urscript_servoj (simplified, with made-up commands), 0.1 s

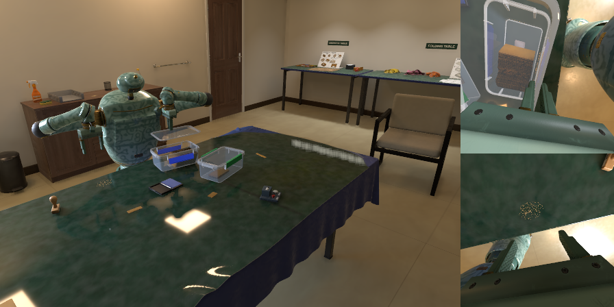R joints 115 71 -71 122 -131 142 -12, 443 -330 193, 1 -1 -100, 18 -98 1, 84. L joints 123 40 -75 128 160 -128 45, 400 142 209, 0 0 -100, -100 3 0, 11. Torso joints 150. Base. Camera 2151 -651 800, -75 54 -38, 58 81 -1
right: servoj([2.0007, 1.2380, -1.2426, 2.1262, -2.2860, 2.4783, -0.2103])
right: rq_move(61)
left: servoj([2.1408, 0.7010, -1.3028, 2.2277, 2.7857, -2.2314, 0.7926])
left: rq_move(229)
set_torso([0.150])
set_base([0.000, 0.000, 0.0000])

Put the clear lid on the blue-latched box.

right: servoj([2.0000, 1.2372, -1.2433, 2.1244, -2.2865, 2.4776, -0.2110])
left: servoj([2.0848, 0.6897, -1.3034, 2.2509, 2.7178, -2.2022, 0.7961])
left: rq_move(254)
